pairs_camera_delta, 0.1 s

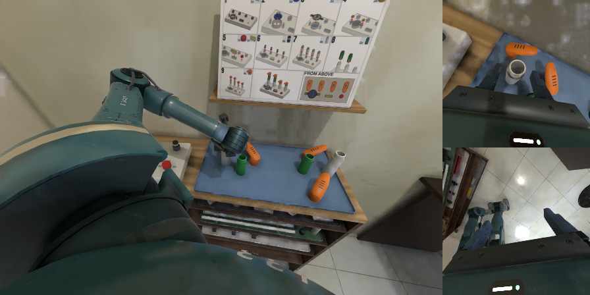R 427 332 33, 0 75 66, 65 50 -57, 110. L 23 -9 628, -7 5 100, 100 -7 7, 62. Base. Head 49 41. Camera 528, 0 -75 -66

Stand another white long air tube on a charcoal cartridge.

R: position x=+0 y=+0 z=+0 | L: position x=-1 y=+8 z=+17 | head pan=-0.1 tilt=+0.0
